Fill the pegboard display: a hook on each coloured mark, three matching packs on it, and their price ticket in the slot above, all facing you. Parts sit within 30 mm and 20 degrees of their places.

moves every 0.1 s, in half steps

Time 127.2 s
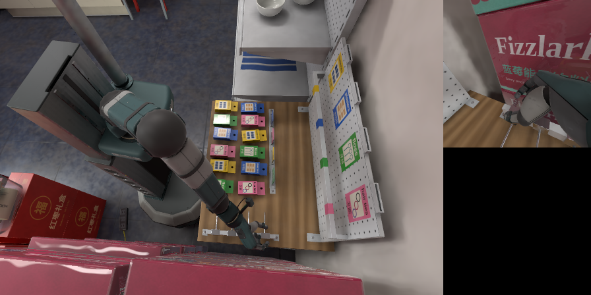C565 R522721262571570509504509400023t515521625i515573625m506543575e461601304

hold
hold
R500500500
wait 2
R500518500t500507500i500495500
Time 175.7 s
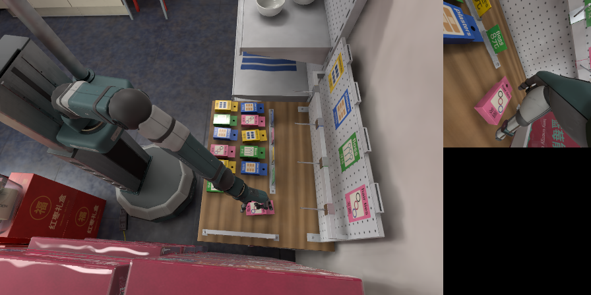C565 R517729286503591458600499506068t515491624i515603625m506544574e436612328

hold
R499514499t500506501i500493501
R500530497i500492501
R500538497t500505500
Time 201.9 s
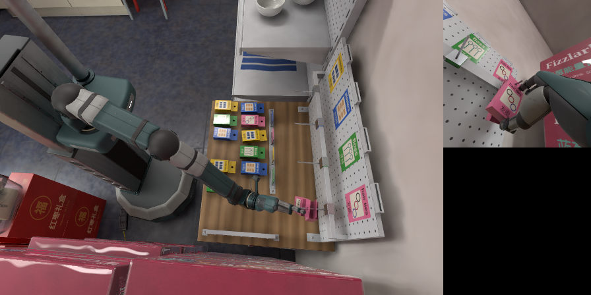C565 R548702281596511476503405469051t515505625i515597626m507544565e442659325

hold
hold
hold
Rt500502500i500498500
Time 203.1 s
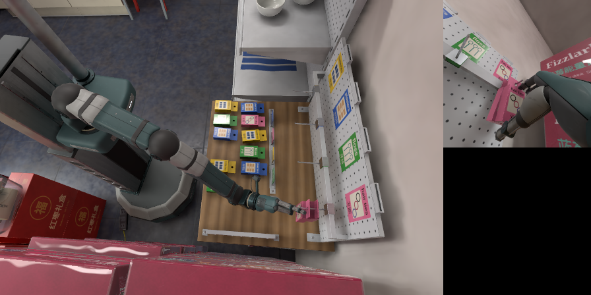C565 R549702281596511476503405469068t515490624i515603625m507543572e442659325

Rm499500503
hold
hold
R491500503
R477500502
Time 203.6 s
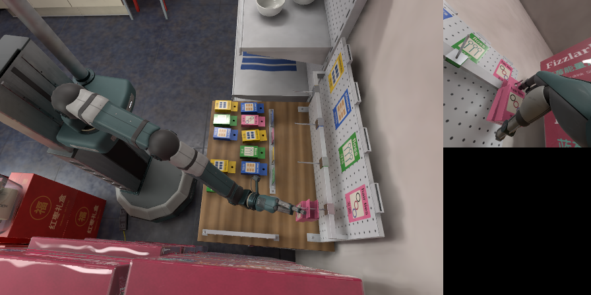C565 R548702281596511476503405469068t515490624i515603625m506543574e442659325

R459498503
R443498504500502500500
R444504528504500507500
R457510568509494522500
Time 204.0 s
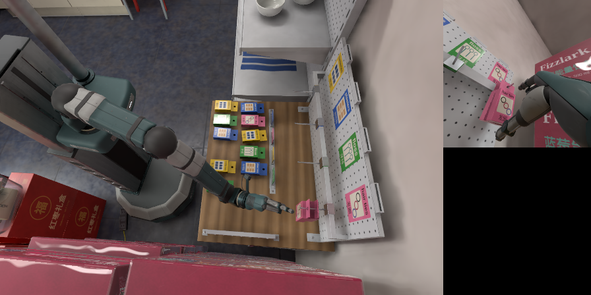C565 R538703283596513475504405468068t515490624i515603625m506543574e442649324

R468514604513488534500
R473516624514484541500
R475518631513482546500
R475518634511482547500
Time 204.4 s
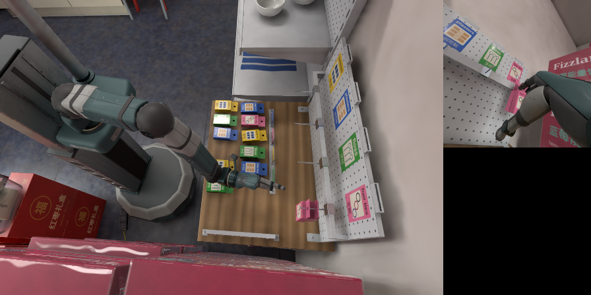C565 R531707306591540486532414461068t515490624i515603625m506543574e444629332

R473520635513480549500
R476520635510478548500
R476520635507478548500
R476522635507476548500
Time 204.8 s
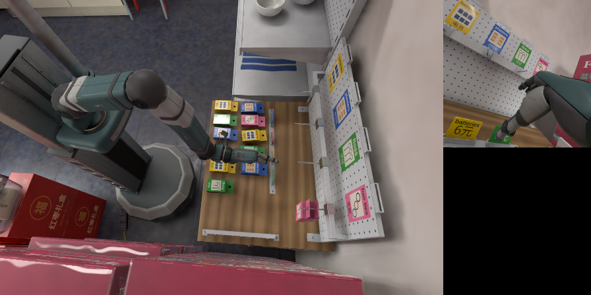C565 R525712333573568501564432463068t515491624i515603625m506543574e442612345

R477522637506476550500
R477522637503474550500
R477520634501474548500
R479522632498474548500
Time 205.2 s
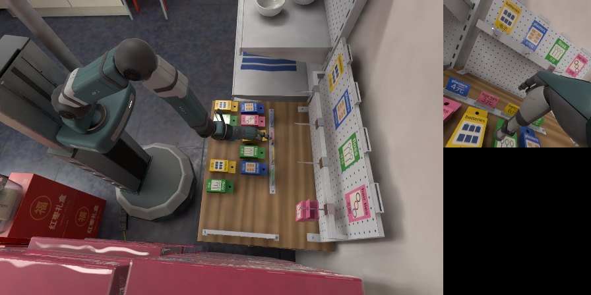C565 R519718361545588514588459475068t515491624i515603625m506543574e438601359

R485530621497474549500
R494544605494478549500
R502546578496484542500
R504540551498490532500
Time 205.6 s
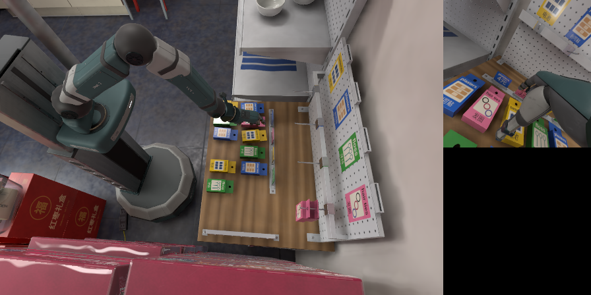C565 R516726381512598515599490491068t515491624i515603625m506543574e438601368

R502526528498494521500
hold
hold
hold
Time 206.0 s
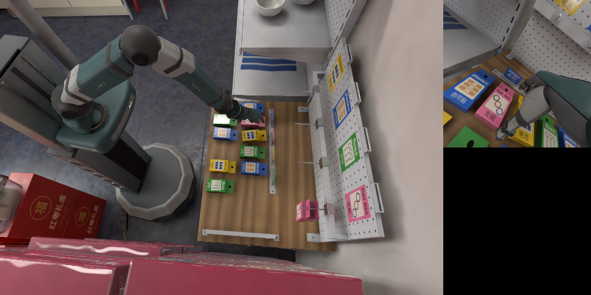C565 R516729385502599514600499493068t515491624i515603625m506543574e439604370

R498514510501500499500t500506501i500493501
R497530520504502499500
R497536520t500505500i500493500
R495534513503502500500t500503500i500496500
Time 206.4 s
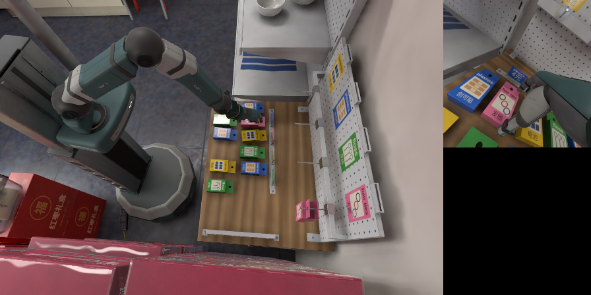C565 R516734388502599516600499493059t515496625i515596626m506543574e441607372

R497524506t500503500i500495500
R499516501t500504500i500495500
Ri500495500
R500504500t500499500i500499500
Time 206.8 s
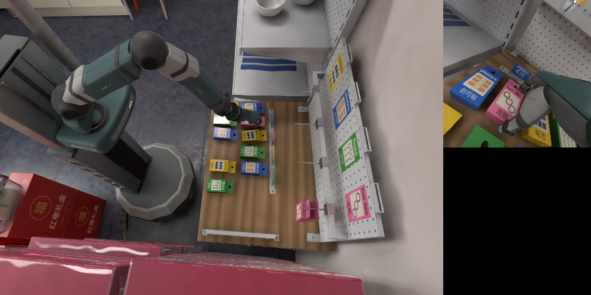C565 R516737389502599517600499492054t515499625i515591625m506543574e442610372

Rt500503501i500496501m500500499
Rt500506501i500494501m501500497
hold
Ri500493500m500500497
Rm500500497
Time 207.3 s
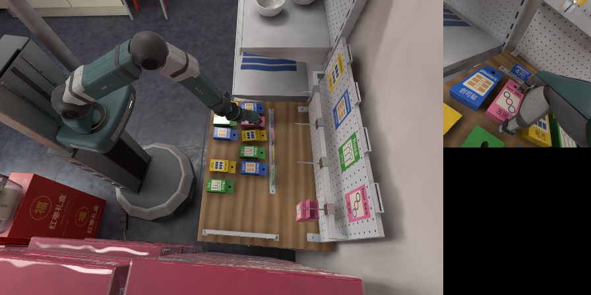C565 R516738389503599517600498492053t515500625i515590626m506544571e442610372

R500498500m500500497
R500476500m500500497
R502450493500502497500
R504434458503510486500m500500497
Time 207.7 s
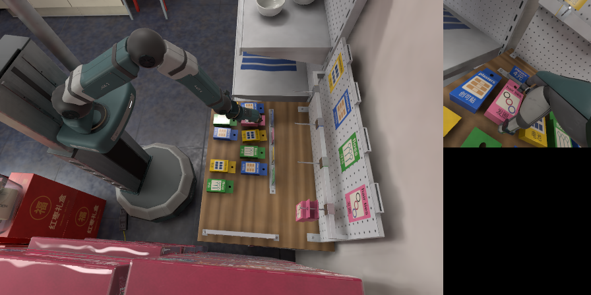C565 R516733388503599517600498492053t515499625i515590625m506544567e441606372

R507438417507520472500
R512448384510528461500
R515456370510532455500
R516462365509532454500
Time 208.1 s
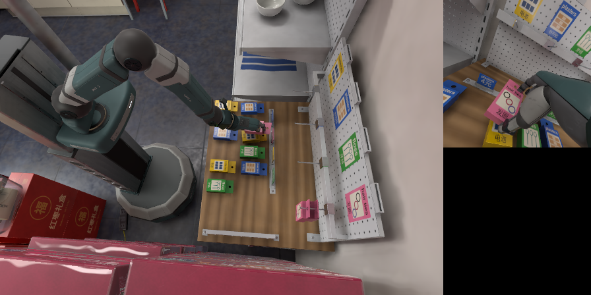C565 R518722371526595520595479477053t515499625i515590625m506544565e438601362

R516466362507532452500
R516466359504530449500
R517466360502528449500
R516466362500528450500
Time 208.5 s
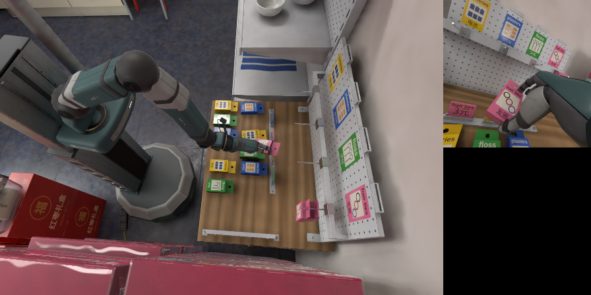C565 R523714344560579514576451457053t515499625i515590625m506544565e440606349

R519468362500526450500
R519468362499524449500
R519468362496522449500m500501499
R519468362493520449500
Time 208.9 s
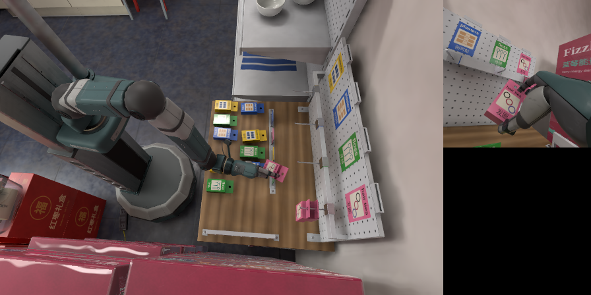C565 R528706316584554502546430446053t515499625i515590625m506544565e442618335

R520470366492518450500
R529478385489512450500
R538486409489508450500
R536496442490502460500
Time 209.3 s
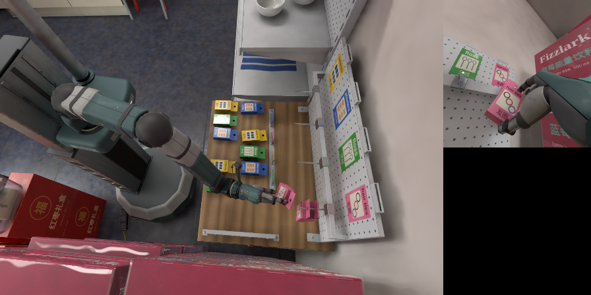C565 R536699290598517489509415448053t515499625i515590625m506545564e443638325

R527498464492500471500
R515498483496500484500
R504500493
hold
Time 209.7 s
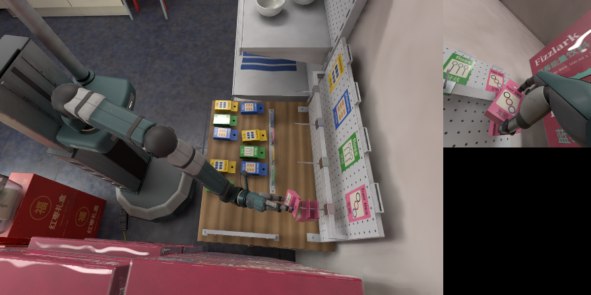C565 R539698285599503489497413451053t515499625i515590625m506545564e442650324

hold
R506500497497502500500
R514502495494502500500
R519504496496502501500
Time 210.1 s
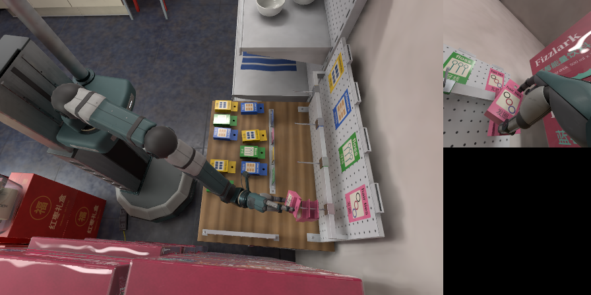C565 R540698284599503488497412452053t515499625i515590625m506545564e442652324

R518506499
R518504499
R518508499
R514506498500500500500
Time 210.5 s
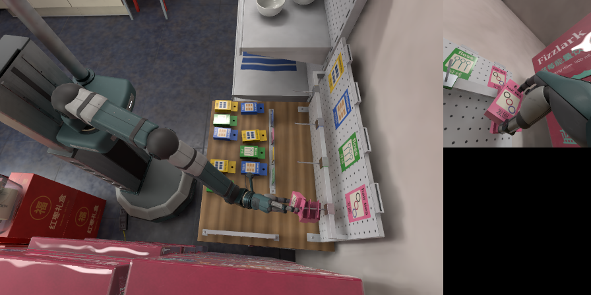C565 R545700284599503488497412453053t515499625i515590625m506545564e442656325

R511504498
R510502499
R508502500
R506502500
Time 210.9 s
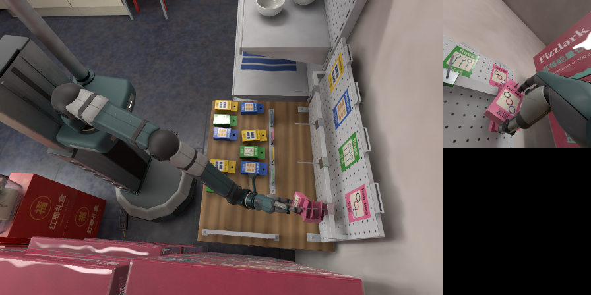C565 R547700284599503488497411454053t515499625i515590625m506545564e442659325

hold
hold
hold
Rt499503500i500497500
Rt500499500i500499500
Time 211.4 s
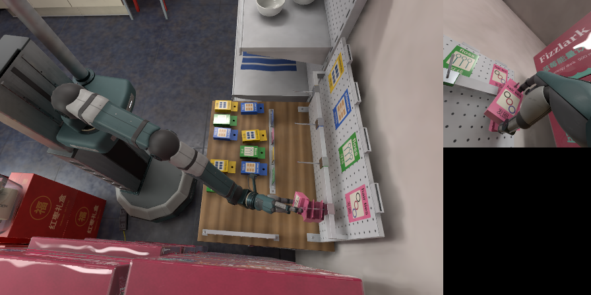C565 R547700284599503488497411454053t515499625i515590625m506545564e442660325

Rt500498500i500502500
Rt500495500i500504500
Rt500491499i500512499m500499502
Rt500493499i500512499m500499505
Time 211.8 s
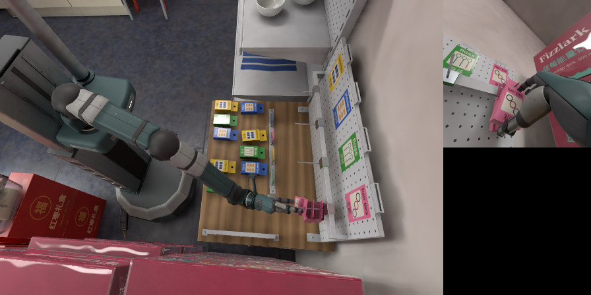C565 R547700284599503488498411454061t515494625i515596625m506544565e442660325

Rt500497499i500508499m500500506
Rm500500506
Ri500499500m500500505
R500500500500500500500
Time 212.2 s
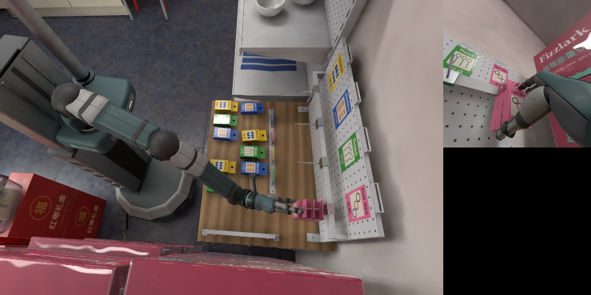C565 R547700284599503488498411454068t515491624i515603624m506544571e442659325

Rm500500502
hold
Rm500500501
hold
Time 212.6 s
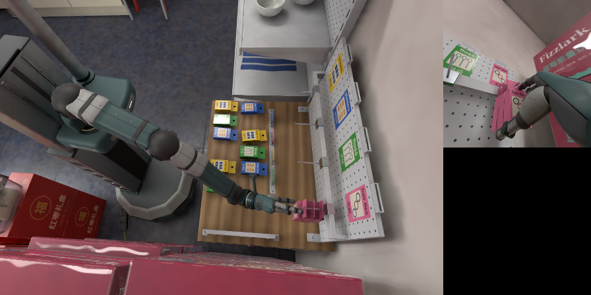C565 R547700284599503488498411454067t515491624i515603624m506544574e442660325

hold
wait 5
R493500501
R477500502
R459498503500502500500
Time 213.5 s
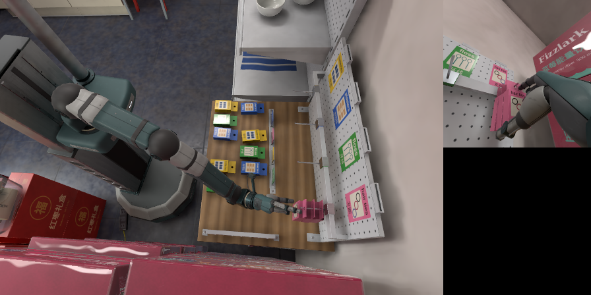C565 R545701284599503488497412453067t515491624i515603624m506543574e442658325

R442498505
R441504522501502510500
R453512552503502533500
R463518581503498550500
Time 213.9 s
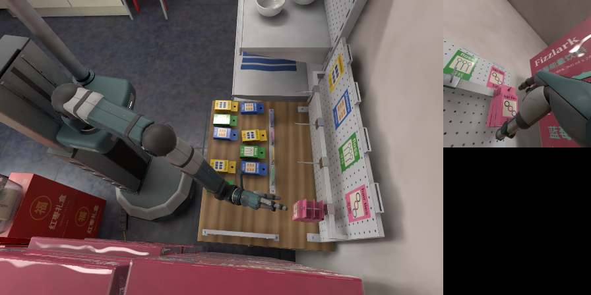C565 R534702288598513486505412452068t515491624i515603624m506543574e443644325

R464522597502496561500
R464526602501492565500
R464526602498488565500
R467526602495486565500
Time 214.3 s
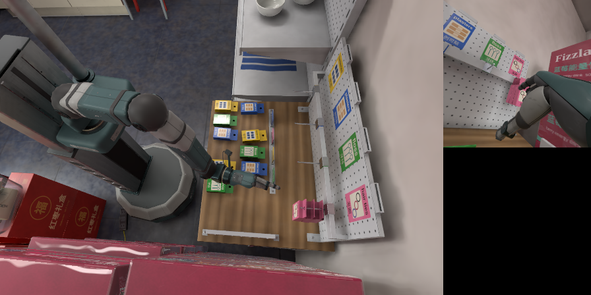C565 R527708305587548490538421453068t515491624i515603624m506543574e442620333

R467526602495482565500
R467526599495480565500
R469526598494476563500
R472528595492474562500
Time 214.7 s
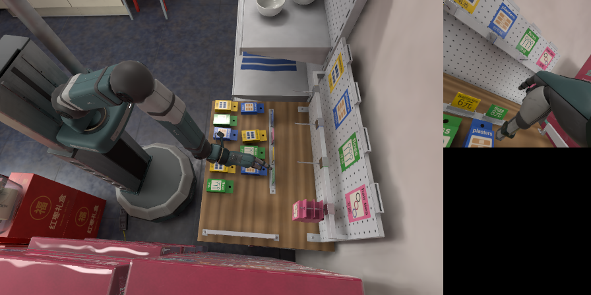C565 R518715328554584497578449465068t515491624i515603624m506543574e437603343

R473530594491472561500
R480536581491472558500
R492544565493474554500
R501546545494478544500
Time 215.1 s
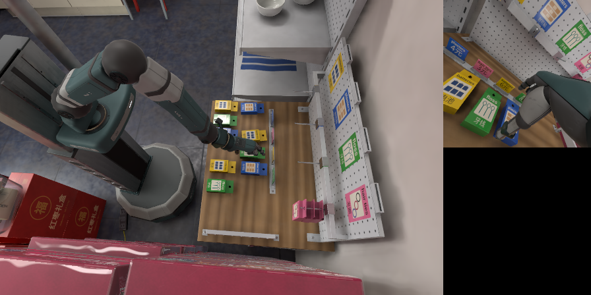C565 R512723344517598498597483485068t515491624i515603624m506543574e435598351

R503538530496484534500
R502524517498490521500
R501510507
hold
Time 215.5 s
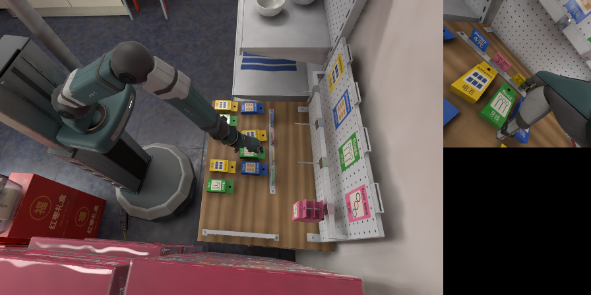C565 R512729348501600496600499493068t515491624i515603624m506543574e438601353

hold
hold
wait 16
R500516500t500508501i500491501
R500530500
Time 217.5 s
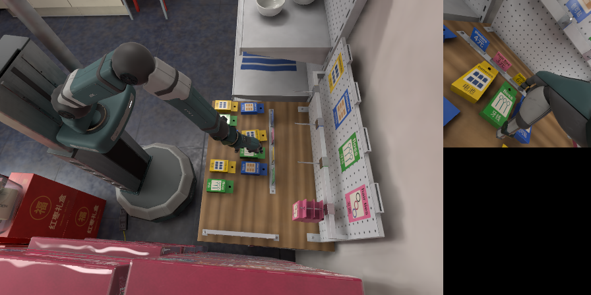C565 R512731348501600497600499493062t515495624i515598625m506543574e438602353

R500538500i500492501
R500534500t500505500i500494500
R500524500t500504500i500495500
R500514500t500504500i500495500
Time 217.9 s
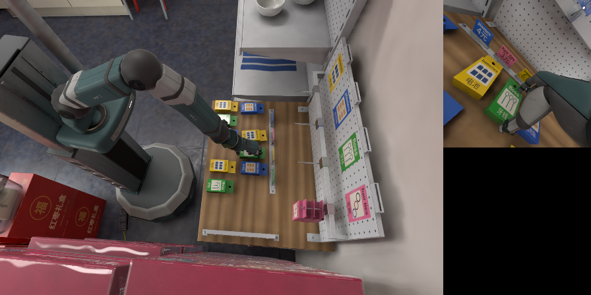C565 R512737348501600497600499493053t515500624i515592625m506543574e441607353

R499508501t500502501i500497501
Rt500506501i500493501m500500497
hold
Rm500500497
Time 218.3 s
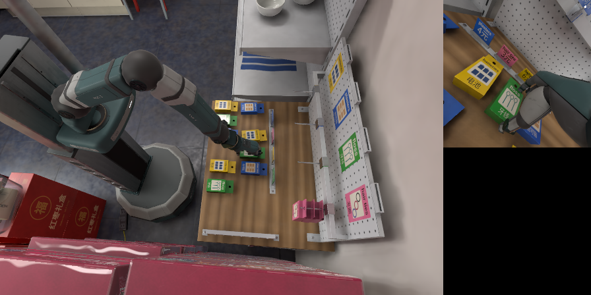C565 R512737348501600497600499493052t515501625i515591626m506544571e441608353

Rm500500497
Rm500500497
Rm500500497
R500498500
R500480500m500500497
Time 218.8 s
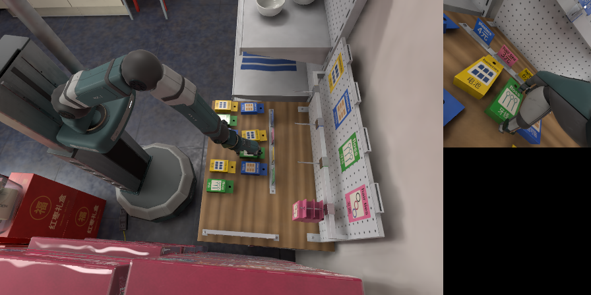C565 R512737348501600497600499493052t515501625i515591626m506544568e441607353

R502456496500500497500
R508436485501504483500
R515430472500508467500m500501498
R522438463500512453500
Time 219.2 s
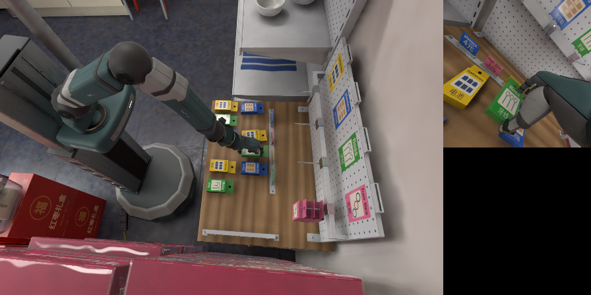C565 R515724344516599496598484489052t515501625i515591626m506544565e437600352

R525448457499514446500
R528456454498514442500
R527458453498512439500
R527460453498512439500
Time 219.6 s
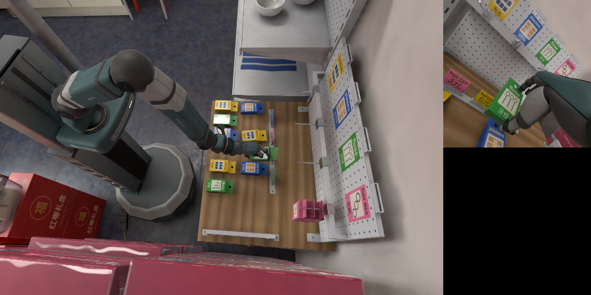C565 R522715335553584492582446481053t515500625i515591626m506545564e438602348

R530458453498510439500
R531460451495508439500
R531462451495508439500
R533462453493506438500
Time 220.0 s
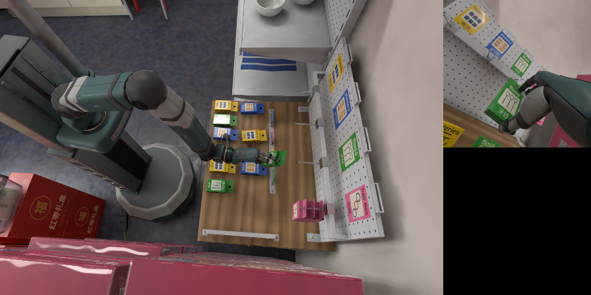C565 R529705326582555486552417478052t515500625i515591626m506545564e443614343

R535466456493504438500
R539476463493502443500
R543488473494500450500
R536496483496498460500
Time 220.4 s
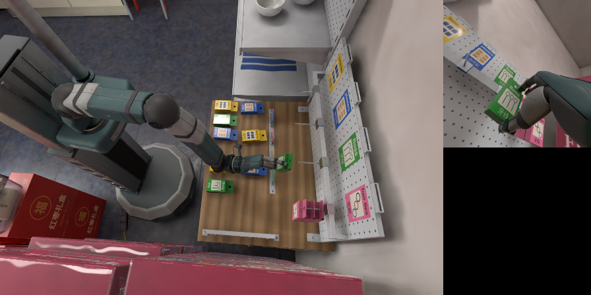C565 R537699319596524483521404481052t515500625i515591626m506545564e447633339

R526500489497498473500
R513500493498500486500
hold
hold
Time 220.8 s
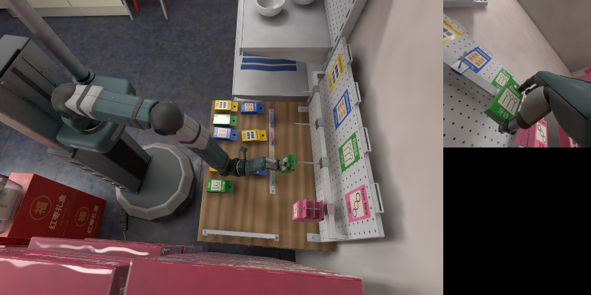C565 R541699318598511483508402483052t515500625i515591626m506545564e448642339

hold
R507500499
R517502498499500499500
R520504498
R520504498
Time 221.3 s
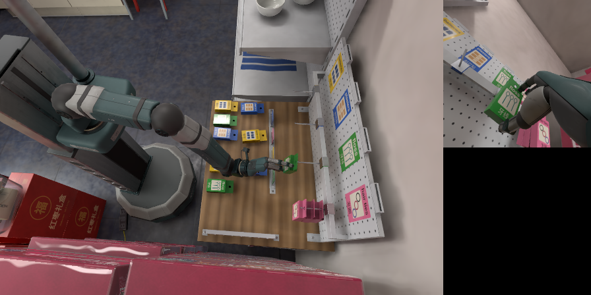C565 R543699318598511483508402484052t515500625i515591626m506545564e448644339

R518506499
R520506498
R526508498500500500500
R531504498
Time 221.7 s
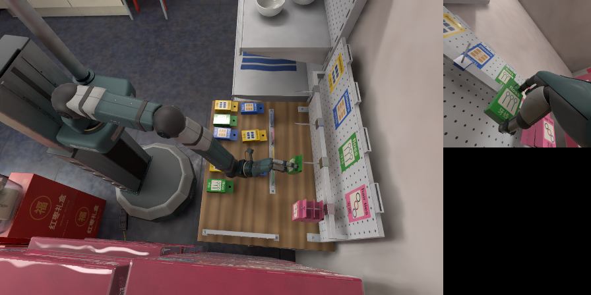C565 R547700317598511483508402484052t515500625i515591626m506545564e448648339

R526502498
R516502499500500500500
hold
hold
